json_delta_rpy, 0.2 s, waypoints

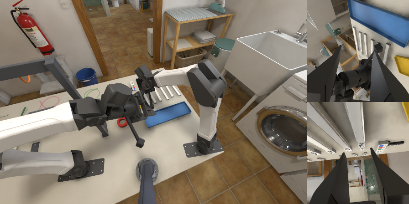R 449 -55 51, 67 13 -73, -25 97 -5, 40. L 182 -42 189, 42 -69 -59, 17 70 -69, 52. Camera -86 -13 638, 60 -10 -79, -17 -99 0

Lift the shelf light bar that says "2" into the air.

{"right": {"position": {"x": 0.5, "y": 0.3, "z": 0.2}}, "left": {"position": {"x": 0.3, "y": -0.6, "z": 0.4}, "rotation": {"roll": -0.3, "pitch": 0.1, "yaw": 0.2}}}
